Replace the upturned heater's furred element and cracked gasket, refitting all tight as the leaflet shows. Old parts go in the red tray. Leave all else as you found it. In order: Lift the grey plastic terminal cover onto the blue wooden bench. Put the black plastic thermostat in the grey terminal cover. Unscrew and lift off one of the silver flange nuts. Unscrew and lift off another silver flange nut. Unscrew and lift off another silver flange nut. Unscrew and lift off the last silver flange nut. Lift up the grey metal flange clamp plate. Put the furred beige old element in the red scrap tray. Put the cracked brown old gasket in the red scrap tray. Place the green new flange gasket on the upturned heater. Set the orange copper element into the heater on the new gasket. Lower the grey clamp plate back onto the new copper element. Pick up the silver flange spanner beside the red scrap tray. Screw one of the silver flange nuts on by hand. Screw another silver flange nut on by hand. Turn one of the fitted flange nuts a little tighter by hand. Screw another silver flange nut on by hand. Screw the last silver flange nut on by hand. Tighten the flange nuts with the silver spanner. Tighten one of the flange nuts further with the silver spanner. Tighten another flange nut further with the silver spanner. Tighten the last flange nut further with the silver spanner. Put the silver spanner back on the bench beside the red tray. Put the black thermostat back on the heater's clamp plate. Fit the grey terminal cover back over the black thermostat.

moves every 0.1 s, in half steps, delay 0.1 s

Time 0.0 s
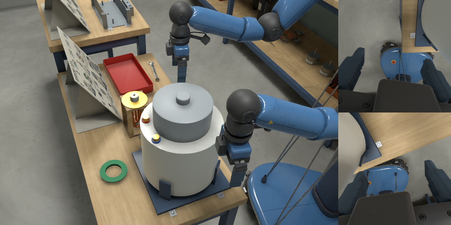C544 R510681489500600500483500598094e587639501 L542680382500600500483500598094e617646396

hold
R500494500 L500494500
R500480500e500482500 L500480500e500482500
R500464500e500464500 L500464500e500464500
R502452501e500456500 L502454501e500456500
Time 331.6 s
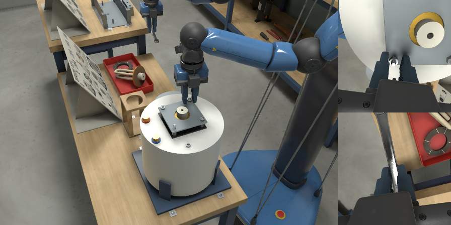C544 R481694587500600500403501475013e549627546 L517674445500600500405500469021e596625437

L500500500500478500500
L500500500
hold
hold
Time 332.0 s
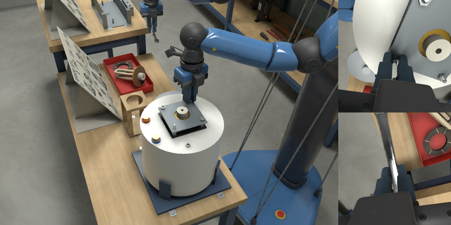C544 R481694587500600500403501475013e549627546 L518674445500600500418500443012e596625437

hold
hold
L500500500500548500500
L500500500500596500500
L500500500500610500500
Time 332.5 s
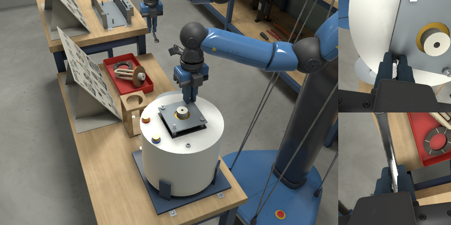C544 R481693587500600500403501475013e549627546 L518674445500600500406500466012e596624437

L500500498502612500500
L498500498502614500500
L498500498500612500500
L498500498500612500500
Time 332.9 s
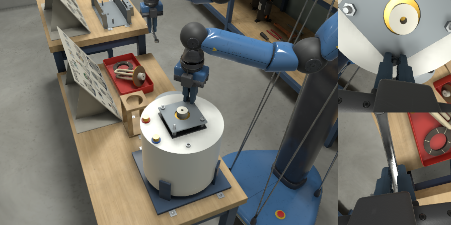C544 R481693587500600500403500475013e549627546 L518674445500600500413500550012e597625436

L498500500500614500500
L498500500500612500500
L498500500502612500500
L496500500502614500500
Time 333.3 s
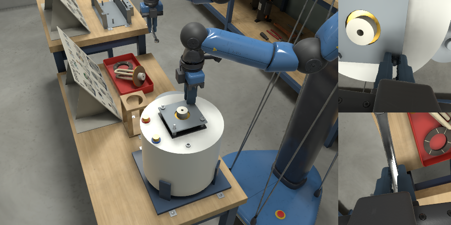C544 R481693587500600500403501475013e549627546 L518674445500600500482500598012e597625437

L496500500502614500500
L496500500502612502500
L496500502502612502500
L498500502502614502500
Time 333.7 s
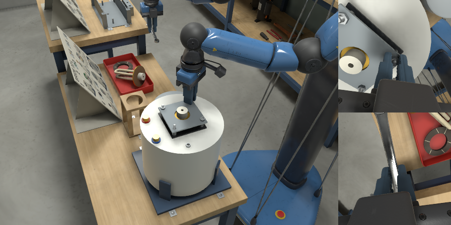C544 R481693587500600500403500475013e549627546 L518674445501600500564500577012e597625436

L498500502502614502500
L498500502500612500500
L498500502500612500500
L498500502502612500500
